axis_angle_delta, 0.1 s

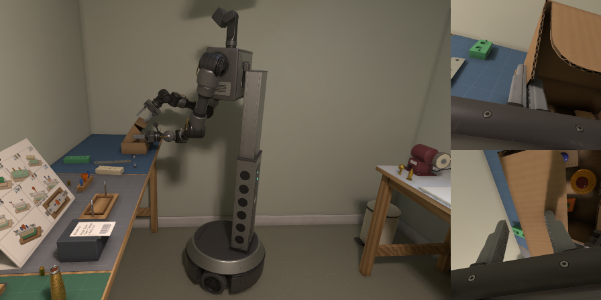R 613 60 207, 62 36 -69, -63 -29 -72, 50. L 584 186 114, 89 45 -1, 45 -89 1, 2. Base. Camera -428 1624 596, 27 -91 -31, -95 -30 6

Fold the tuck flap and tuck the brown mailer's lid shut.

right position: 1.3 0.6 -1.9; gripper: 3.8
left position: 0.0 -0.1 -0.1; rotation: -0.37 0.74 -0.56 0.3; gripper: 0.0
base: 0.0 0.0 0.0
